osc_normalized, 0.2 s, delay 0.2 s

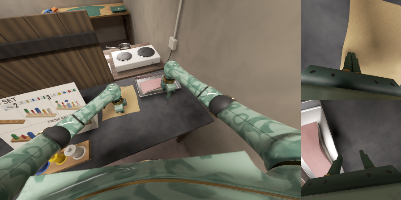R 544 -159 83, 0 1 -100, -98 -21 -1, 52. L 474 151 14, 0 0 -100, 98 18 0, 1. Base. Head -6 55. Camera 123 -7 627, 57 -6 -82, -10 -99 0

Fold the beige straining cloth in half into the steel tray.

[0.000, 0.000, 0.000, 0.000, 0.000, 0.000, 0.05, -0.081, -0.021, 0.000, 0.000, 0.000, 0.000, 0.90, 0.000, 0.000, 0.000, 0.000, 0.000]
